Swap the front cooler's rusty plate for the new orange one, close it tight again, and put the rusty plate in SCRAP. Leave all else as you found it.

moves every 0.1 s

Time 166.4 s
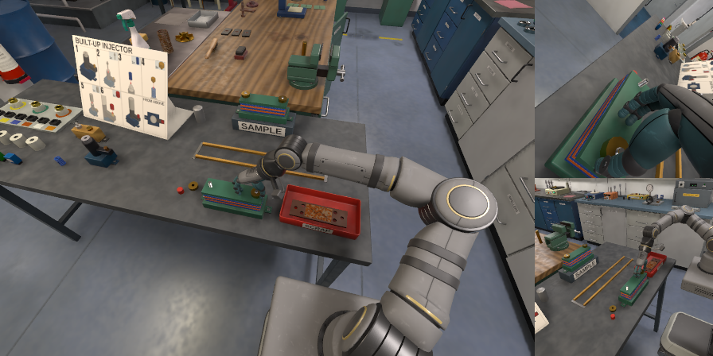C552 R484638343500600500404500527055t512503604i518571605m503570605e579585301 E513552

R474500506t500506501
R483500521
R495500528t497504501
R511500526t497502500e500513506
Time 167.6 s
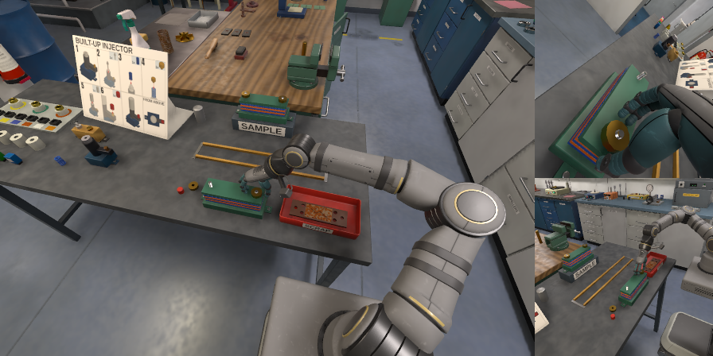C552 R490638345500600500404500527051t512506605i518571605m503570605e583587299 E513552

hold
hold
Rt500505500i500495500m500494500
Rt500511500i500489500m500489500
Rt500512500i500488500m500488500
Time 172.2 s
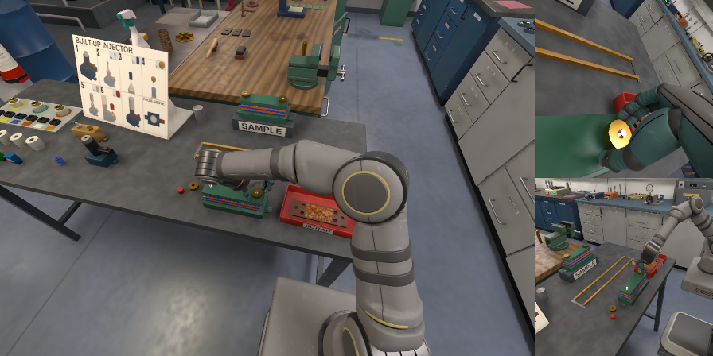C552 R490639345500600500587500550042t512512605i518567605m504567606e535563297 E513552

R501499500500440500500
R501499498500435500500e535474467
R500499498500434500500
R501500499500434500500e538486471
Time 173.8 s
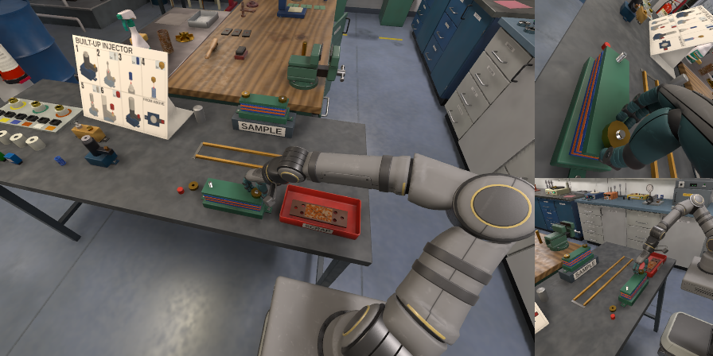C552 R490638345500600500422500562036t512515605i518564605m504564606e577570291 E513552

Rt500504499i500497500m500498500
Rt501516496i500492498m500496498
Rt503530488i499483494m500492496
R500499501500503500500t505540481i499476490m500487495
R500499501500519500500e478473487
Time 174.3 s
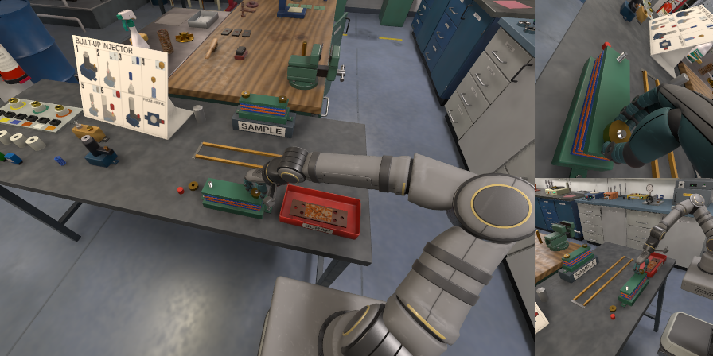C552 R490639345500600500422500563023t515522604i518557605m503558605e577569291 E513552

R500500501500540499500t502538481i499474489m501486495
R501500502500556499500e432447467
R502499503501562500500i498477490m501485494
R504498504502548501500i497479491m500483494
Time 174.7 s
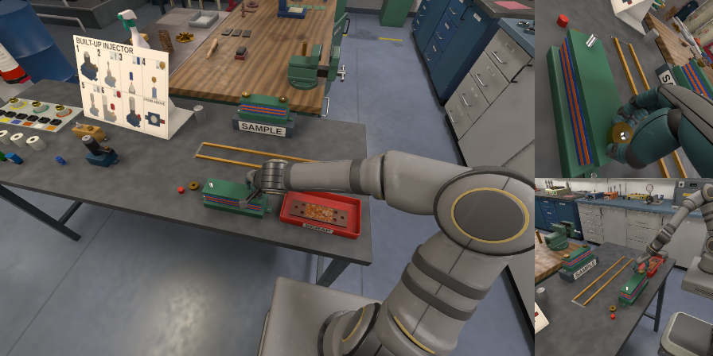C552 R490639345501600498467502594021t507523604i522551604m504561605e558554283 E513552

R504498504502528501500t511537481i494483493m500481493
R504498503t514537481i492490495m500479491
Rt515534483i493488494m501481492
Rt517533485i496485493
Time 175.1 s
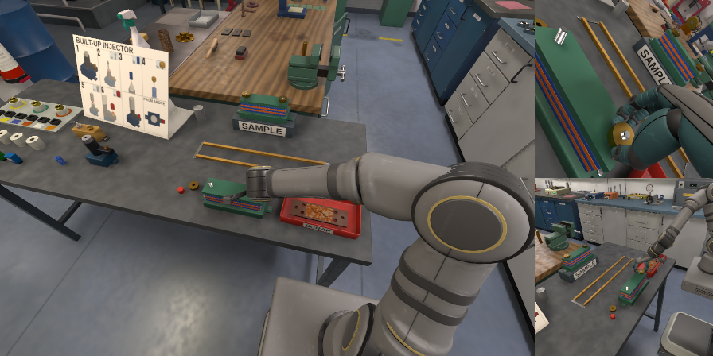C552 R489639345499600500489500599020t503523603i521552604m503561606e552552281 E513552

Rt515528489i496486494m501484494
Rt506512497i498495498m501493498
Rt499500500i499500500m501500500
Rt499499500i500501500m500501500
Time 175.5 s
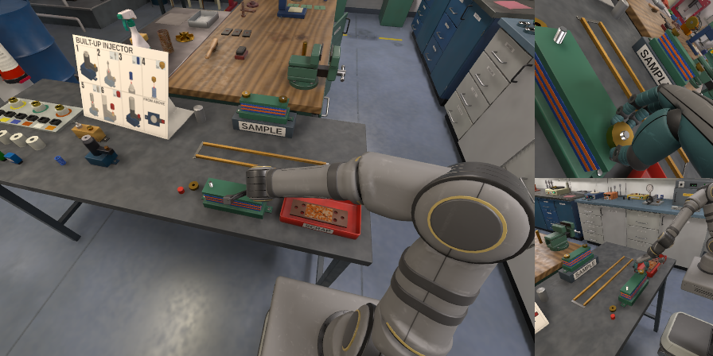C552 R490638345499600500489500599023t504521603i522553604m503561606e552552281 E513552

Rt499499500i500501500m500502500
Ri500501500m500503500
Rt501497500i499503500m500505500
Rt505489500i498510500m500509499
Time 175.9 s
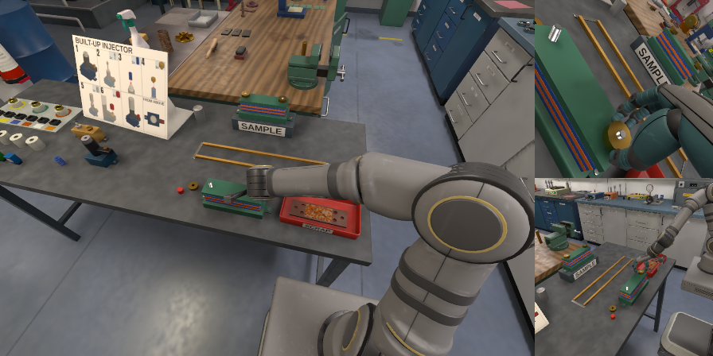C552 R490638345500600500490500600029t503519603i522557605m503565606e551552281 E513552

Rt508489500i498513500m500506499
Rt507494500i496509500m501502499
Rt505499501i497503500m501498500
hold
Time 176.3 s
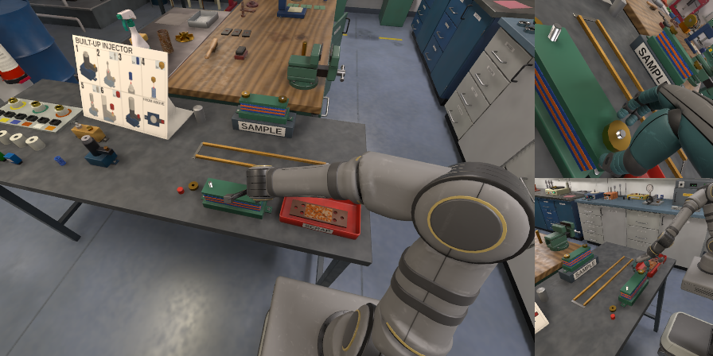C552 R490638345500600500491500600046t511510604i518568605m503569605e551552281 E513552

Rm500498500
Rt501501500
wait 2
R501489500
R500479500502500501500
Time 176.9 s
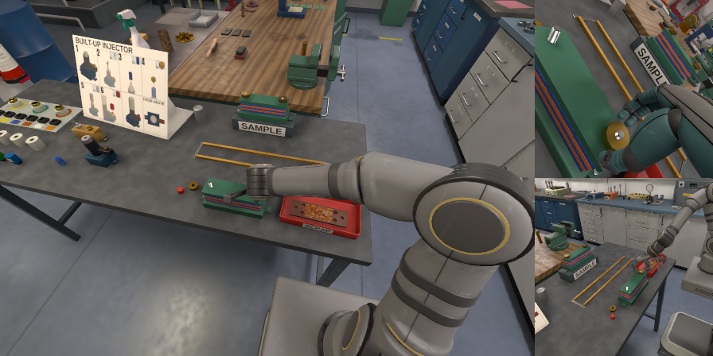C552 R490637345500600500491500600044t513511604i518568605m503568605e552551280 E513552

R496469502509500503500e494488474
R489468503515501506500e485486467
R478476506519501507500e480491479
R468487509521501508500e483500503
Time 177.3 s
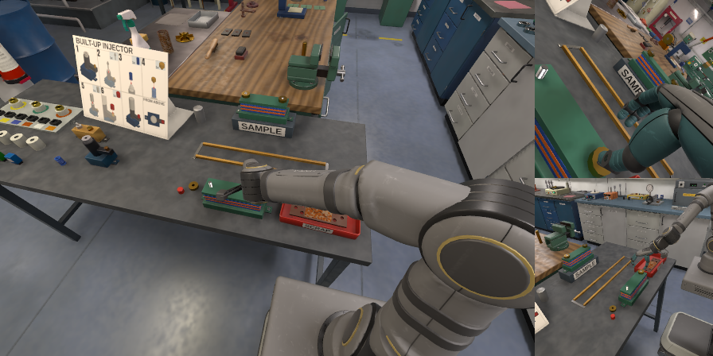C552 R486628347494599515492485598044t513511604i518568605m503568605e548547271 E513552

R458495513521501508500e488511530
R451498516521501509500e487520547
R445500518519501509500e479529555
R441502519515501507500
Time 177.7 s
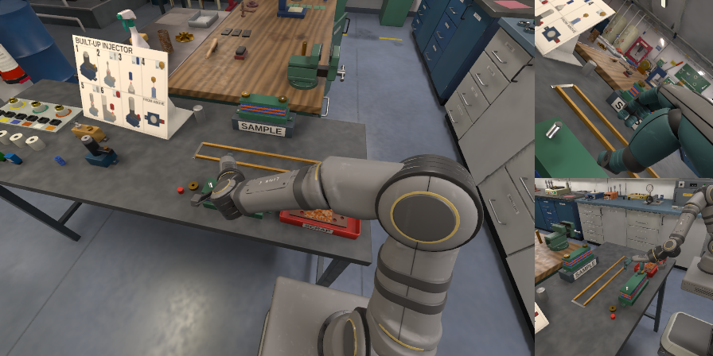C552 R470626353485591539496460592044t513511604i518568605m503568605e542553284 E513552

R439505521
R438507522501501501500
R439509524493501498500
R442512523487501496500
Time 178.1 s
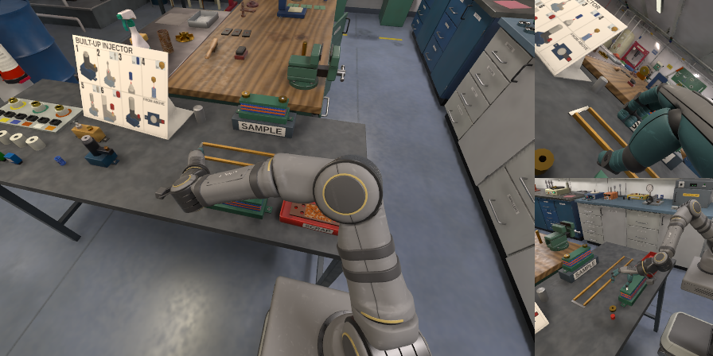C552 R445629361485590541498458591044t513511604i518568605m503568605e528567299 E513552

R456523519482501494500
R472535513480501493500
R487544508478500493500e475543512
R495546505479500493500e480540509
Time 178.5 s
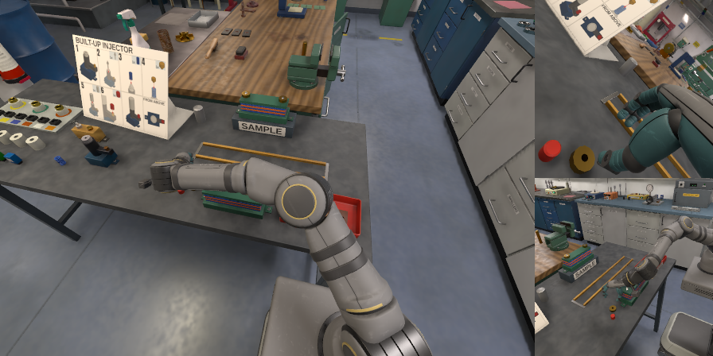C552 R435641365493598518497482598044t513511604i518568605m503568605e515582304 E513552

R499541504481500494500e482537506
R500533503484500494500e483532501
R501520501
hold
